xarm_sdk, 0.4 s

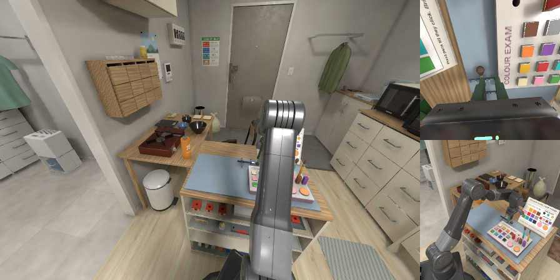R 630 201 86, -6 13 -99, -91 -42 0, 22. Base. Camera -95 54 639, 69 50 -52, 58 -81 0
arm.set_servo_cartesian([629.9, 201.0, 85.6, 179.8, 8.3, -65.3])
arm.set_gripper_position(166)
base.move(0.0, 0.0, 0.0)

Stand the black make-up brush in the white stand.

arm.set_servo_cartesian([631.5, 255.9, 70.0, 179.7, 32.7, -65.3])
base.move(0.1, 0.1, 0.0)
